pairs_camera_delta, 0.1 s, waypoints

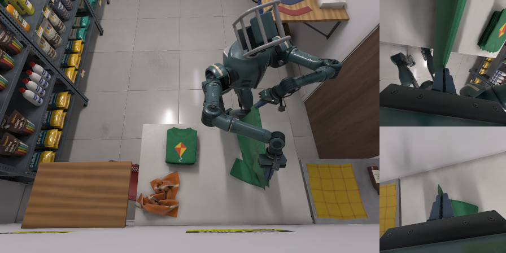R 370 237 957, 1 86 51, -100 1 1, 4. L 373 -114 1111, -40 37 84, -91 -15 -38, 3. Base. Camera 1182, -2 -40 -92

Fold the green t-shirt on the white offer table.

R: position x=+38 y=+11 z=+32 rotation rx=+0.1 ry=+0.1 rz=-0.5 grip=-4 | L: position x=+38 y=+10 z=+32 rotation rx=+0.0 ry=-1.9 rz=+1.2 grip=-3 | base forward=-1 left=+0 turn_left=+0.0
